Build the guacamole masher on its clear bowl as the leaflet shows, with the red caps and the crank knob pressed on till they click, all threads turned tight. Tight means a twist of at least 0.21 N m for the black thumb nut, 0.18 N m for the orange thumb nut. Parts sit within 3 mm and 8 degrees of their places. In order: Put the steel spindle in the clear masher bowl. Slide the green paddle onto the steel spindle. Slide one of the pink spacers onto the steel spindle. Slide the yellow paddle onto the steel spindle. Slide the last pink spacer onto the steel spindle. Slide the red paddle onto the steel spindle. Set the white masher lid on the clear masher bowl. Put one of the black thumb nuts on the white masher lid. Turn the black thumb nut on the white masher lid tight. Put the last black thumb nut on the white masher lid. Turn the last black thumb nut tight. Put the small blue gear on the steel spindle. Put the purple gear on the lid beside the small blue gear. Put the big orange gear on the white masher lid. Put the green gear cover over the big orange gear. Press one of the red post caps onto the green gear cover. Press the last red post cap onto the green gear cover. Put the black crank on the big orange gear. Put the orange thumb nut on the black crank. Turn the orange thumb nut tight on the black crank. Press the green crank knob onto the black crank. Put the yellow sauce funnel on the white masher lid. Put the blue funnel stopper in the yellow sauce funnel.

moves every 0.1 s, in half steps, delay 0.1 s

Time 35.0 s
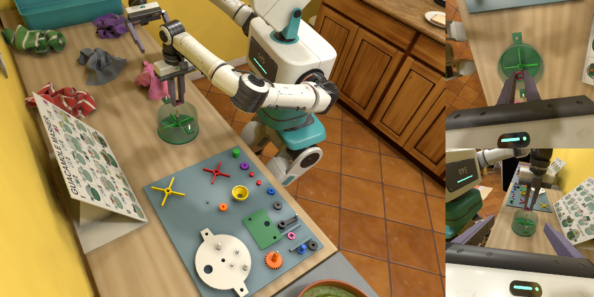C549 R451668519549543424416500446128e481645610 L469696471500600499418500443020e525641423

L499514497
hold
hold
hold
hold
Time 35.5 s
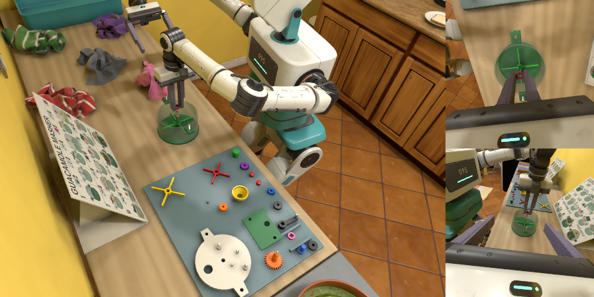C549 R451668519549543424416500446128e481645610 L469699471500600500418500443020e524643421

L501502498
hold
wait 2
L500508500
L500520500500498500500
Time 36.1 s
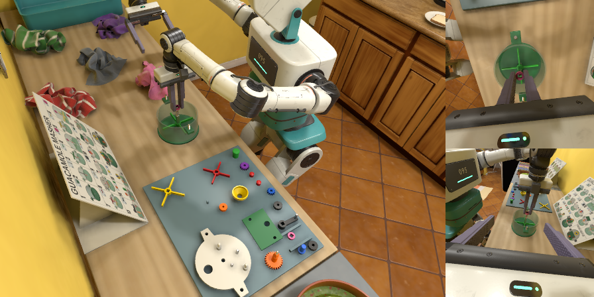C549 R451668519549543424416500446128e481645610 L469700471500600500418500443020e524644421

L499534497
L499546497
L500556500
L500560500
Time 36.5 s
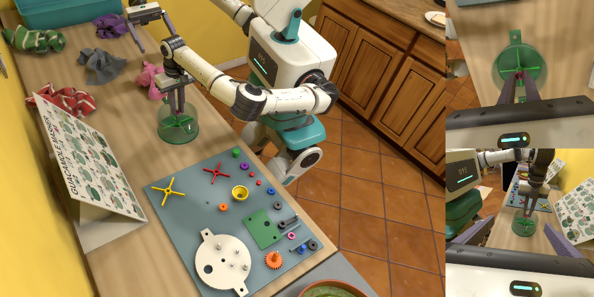C549 R451668519549543424416500446128e481645610 L469707470500600500418500443020e524647420

L500548500
L500532500
L500516500
hold
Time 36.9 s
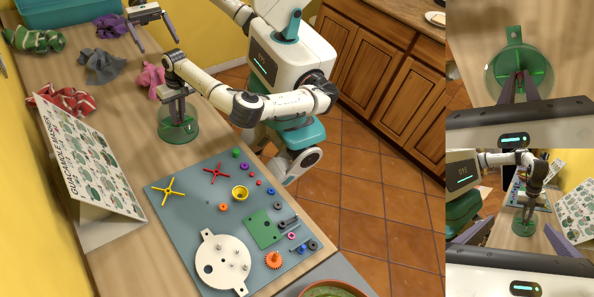C549 R451668519549543424416500446128e481645610 L469717470500600500418500443020e523652419

hold
L500502500500500500512
hold
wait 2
L500500500
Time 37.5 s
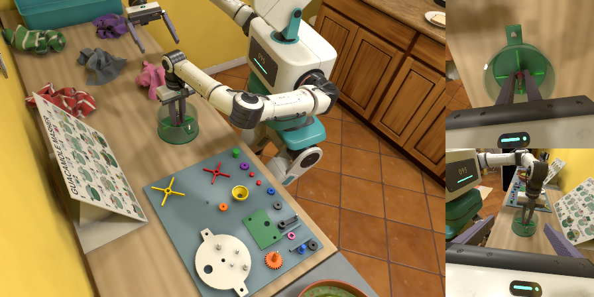C549 R451668519549543424416500446128e481645610 L469718470500600500418500443032e523652418

hold
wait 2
L500462500
L500420500
L500394500
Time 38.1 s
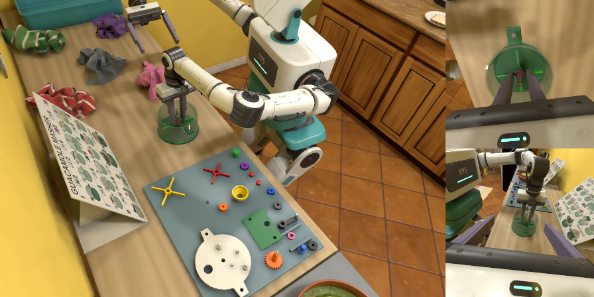C549 R451668519549543424416500446128e481645610 L469712470500600500418500442032e524651419

L500386496
L500394475e514446512
L499418450498500499512
L501470417498502499500
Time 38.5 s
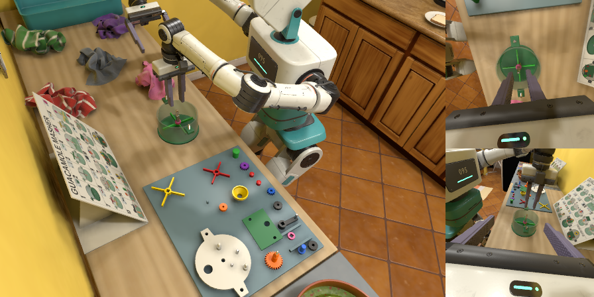C549 R451668519549543424416500446128e481645610 L469689467500600500418500443032e526640422

L500520394
L497548385500502500500
L498556388500502500500
L499556391500502500500
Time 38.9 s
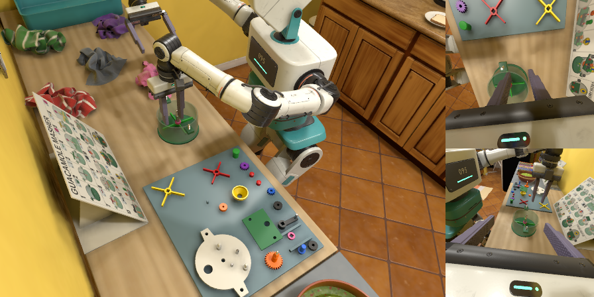C549 R451668519549543424416500446128e481645610 L468693444500600500417500444044e532642411

L499556391500502500500
L499556391498502499500
L499556391498502499500
L497556390500502500500
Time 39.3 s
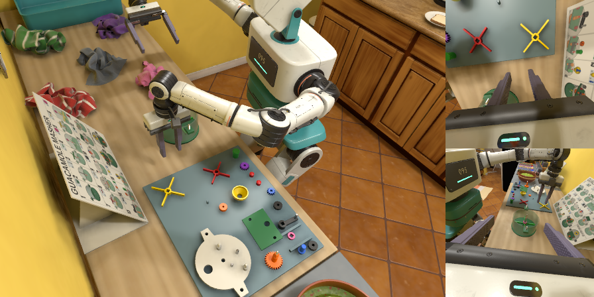C549 R451668519549543424416500446128e481645610 L468705420500600500416500445044e538650401

L499556395499502502500
L499552416499502502500
L500544441
L498526470
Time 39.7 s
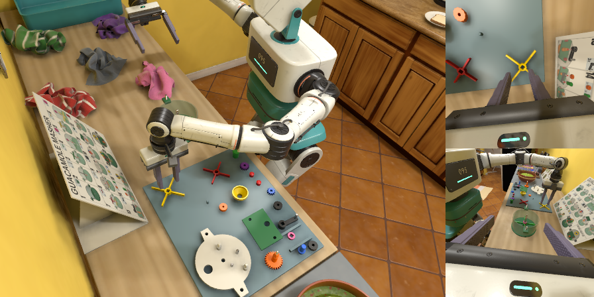C549 R451668519549543424416500446128e481645610 L468717399500600501415501447044e542657396

hold
hold
hold
hold
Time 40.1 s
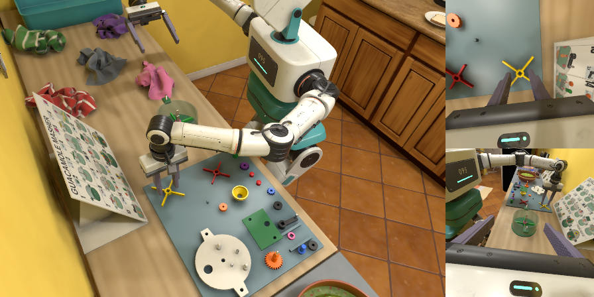C549 R451668519549543424416500446128e481645610 L467719397500600500415500447044e542658395

L500518500
L497534501500500500460
L499526502500500500460
L499508502500500500460
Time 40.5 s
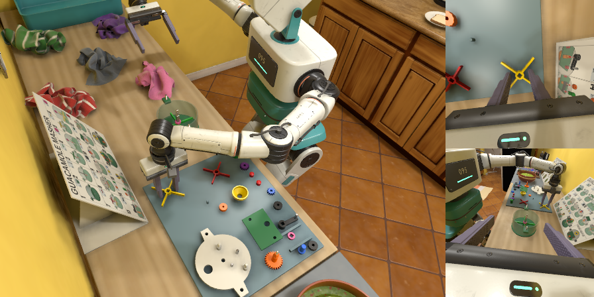C549 R451668519549543424416500446128e481645610 L467724397500600500415500447044e542660395

hold
L500500500500500500469
hold
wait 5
L501462503500502500500
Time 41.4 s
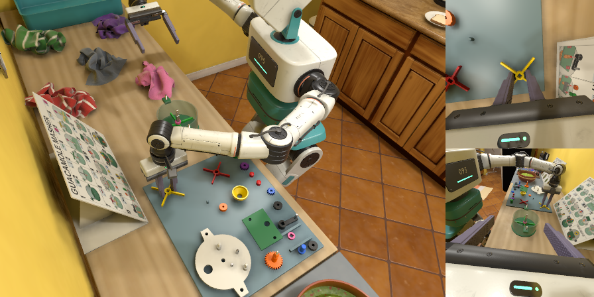C549 R451668519549543424416500446128e481645610 L467724397500600500415500447029e542660395

L501424512500504500500
L501412546500514500500e493452514
L501422580498524499500
L500436602498530499500
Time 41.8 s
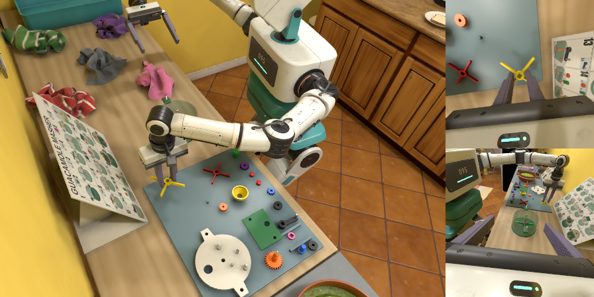C549 R451668519549543424416500446128e481645610 L467711401499600500413500451029e542654397

L502450612501534498500
L502458616503536499500
L501460618503534499500
L501460618500534500500
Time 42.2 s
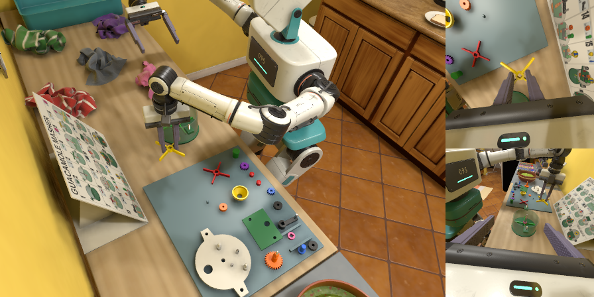C549 R451668519549543424416500446128e481645610 L468699425500600500403500474029e538647402

L502460616500536500500
L502460616501536498500
L500468615503534499500
L500494611502532501500
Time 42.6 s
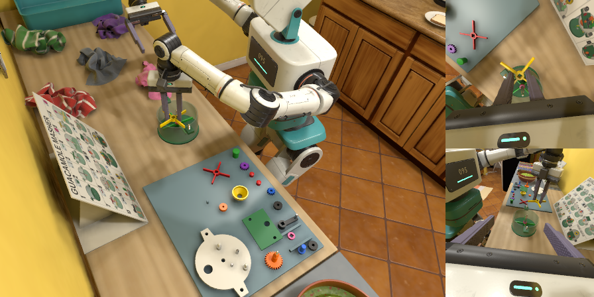C549 R451668519549543424416500446128e481645610 L468690451500600500400500501029e530642413

L500524598502530501500
L501550557500518500500
L500562518
L500542500e501514489
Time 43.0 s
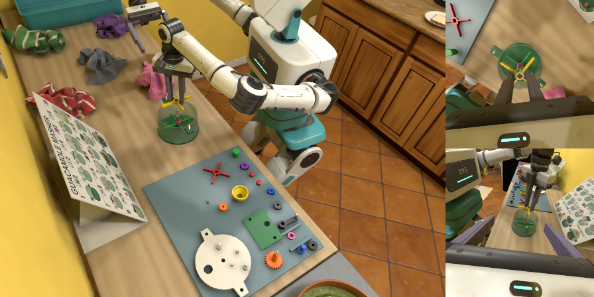C549 R451668519549543424416500446128e481645610 L469694471500600499402500522029e524643423

L501514498
hold
hold
L499508497
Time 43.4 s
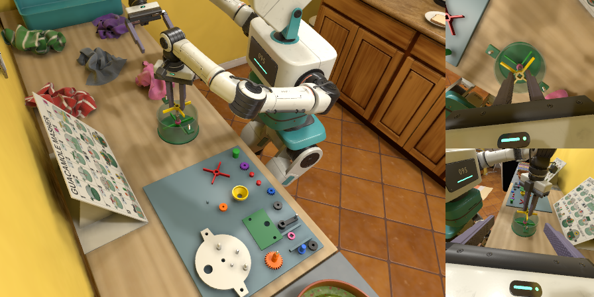C549 R451668519549543424416500446128e481645610 L469699471500600500402500521029e524645422

L499518497
L498532499
L498544499
L500550500
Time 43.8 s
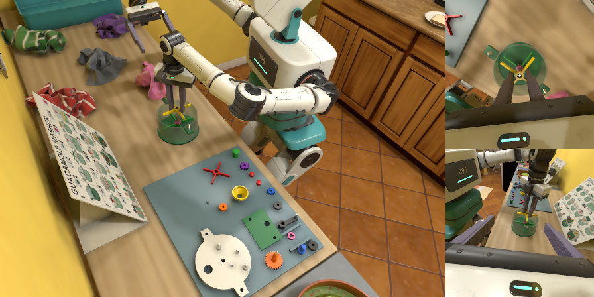C549 R451668519549543424416500446128e481645610 L468703471500600500402500521029e523647421

L500550500
L500540500
L500528500
L500514500
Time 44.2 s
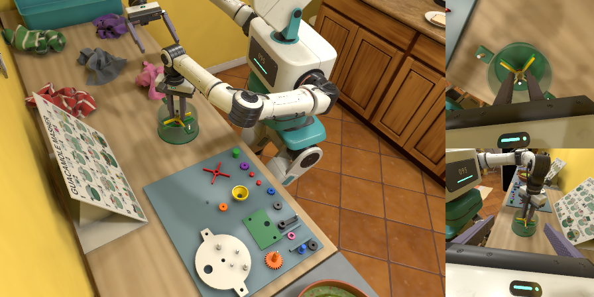C549 R451668519549543424416500446128e481645610 L468714471500600500402500521029e523652419

hold
hold
L500502500500500500513
hold
hold
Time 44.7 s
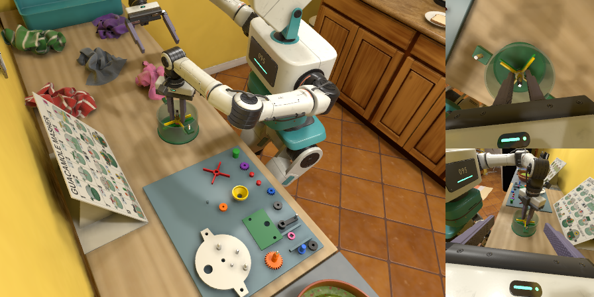C549 R451668519549543424416500446128e481645610 L468715471500600500402500521029e523653419

hold
hold
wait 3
L500460500
L500420500
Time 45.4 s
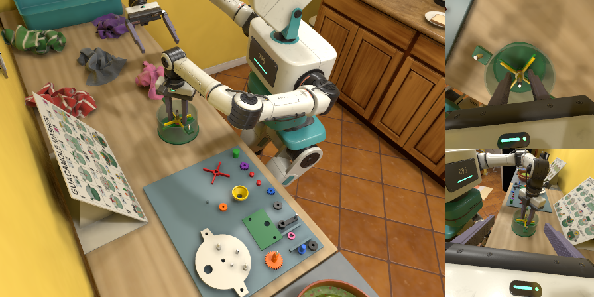C549 R451668519549543424416500446128e481645610 L468716471500600500402500521042e523653419

L502394496
L510392489501498498500
L535418460501490498500
L562454426500482500494e560470430
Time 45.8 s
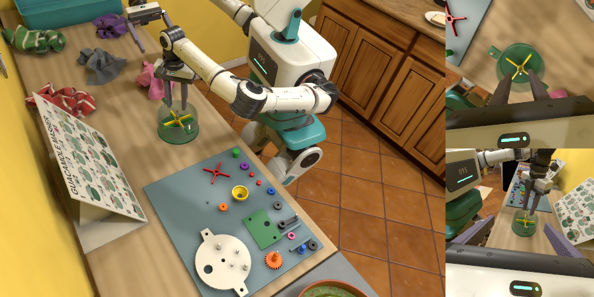C549 R451668519549543424416500446128e481645610 L469695470500600500402500521042e524643421

L577486410500478500500e576482411
L582508410500478500500e581502411
L582518410499478497500e585516416
L581518407499478497500e589520425
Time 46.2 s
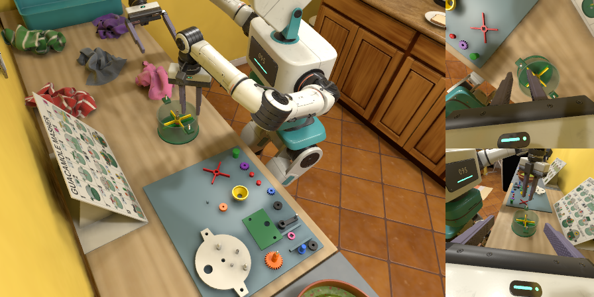C549 R451668519549543424416500446128e481645610 L485690452499600500400499506036e540640403

L582516405501478498500e595524432
L582516405501478498500e602526441
L581516407499478497500
L580516409499478497500
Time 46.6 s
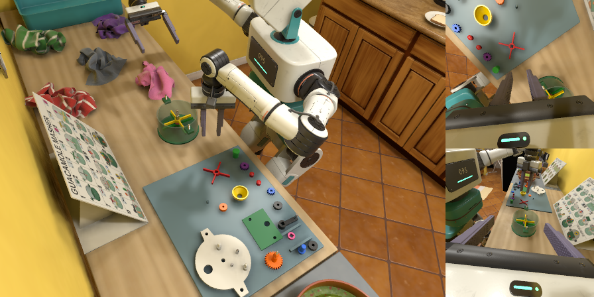C549 R451668519549543424416500446128e481645610 L502693431499600501401499489036e561645388

L581516407498480499500
L581518407498480499500
L583516408499478497500
L580516409499478497500
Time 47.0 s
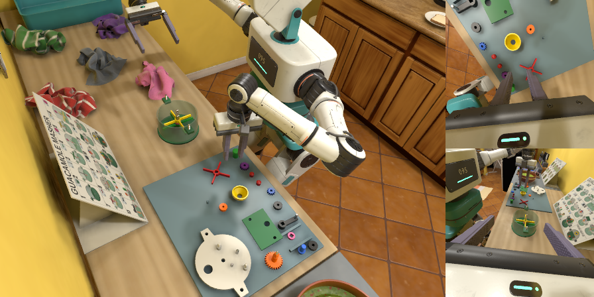C549 R451668519549543424416500446128e481645610 L520697411499600501404499473036e585654380

L580516409499478497500
L581516407498478499500
L581514407498478499500
L581514407498478499500
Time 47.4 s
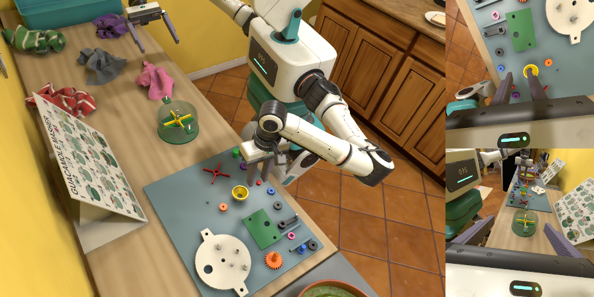C549 R451668519549543424416500446128e481645610 L538700390499600501410500457036e607662381

L578516408498478499500
L577522410499480497500
L571542418499482497500
L560562430498484499500
